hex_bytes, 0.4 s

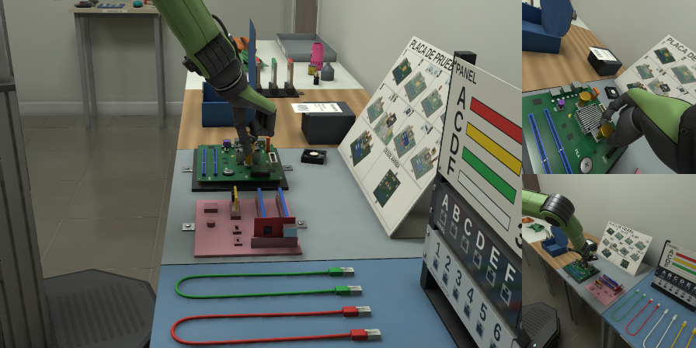R -14 402 1096, -3 100 0, 82 2 57, 0, tips 3 35 124, 29 56 125, 6 44 73, -10 41 65. Base. Camera 1273, 1 39 92, 100 -2 0

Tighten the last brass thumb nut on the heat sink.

800800800800800800FFF8298077E67CE811801800800800800800800800800800
